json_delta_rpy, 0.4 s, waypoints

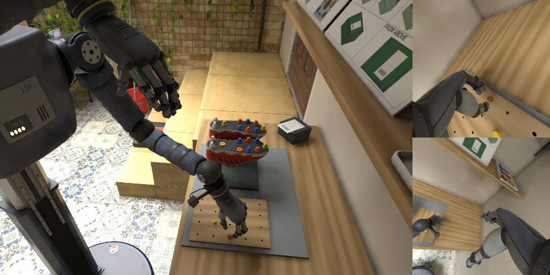R 438 55 613, 0 0 -100, 100 0 0, 96, tips 15 -12 123, 21 106 124, 4 106 125, -13 107 122, -28 104 102. L 565 219 65, 0 0 -100, -99 16 0, 25, tips 15 -27 125, 24 -67 125, 7 -67 125, -10 -40 66, -21 -39 60. Base. Camera 718 -269 843, -35 71 -61, 89 45 0

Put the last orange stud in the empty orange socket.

{"right": {"position": {"x": -0.3, "y": -0.1, "z": 0.0}}, "left": {"position": {"x": 0.3, "y": -0.1, "z": -8.6}, "rotation": {"roll": 0.1, "pitch": -0.4, "yaw": -0.4}, "thumb": {"thumb_x": 0.2, "thumb_y": -0.1, "thumb_z": 0.0}, "index": {"index_x": 0.0, "index_y": 0.2, "index_z": 0.0}, "middle": {"middle_x": 0.0, "middle_y": -0.1, "middle_z": 0.0}, "ring": {"ring_x": -0.1, "ring_y": 0.2, "ring_z": -0.5}, "little": {"little_x": 0.2, "little_y": 0.1, "little_z": 0.0}}, "base": {"forward": 0.1, "left": 0.2, "turn_left": 0.0}}
